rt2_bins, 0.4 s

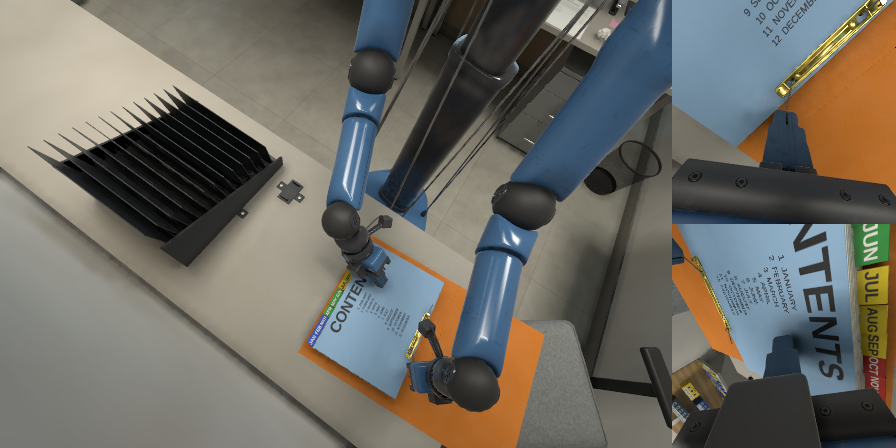R 461 197 45, -11 64 -76, 10 -75 -65, 0. L 557 386 51, 0 0 -100, -75 67 0, 1. Base. Camera 699 162 760, -34 -19 -92, -69 71 11

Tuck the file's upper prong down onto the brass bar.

0 128 128 128 128 128 128 255 132 125 122 127 128 101 254 128 128 128
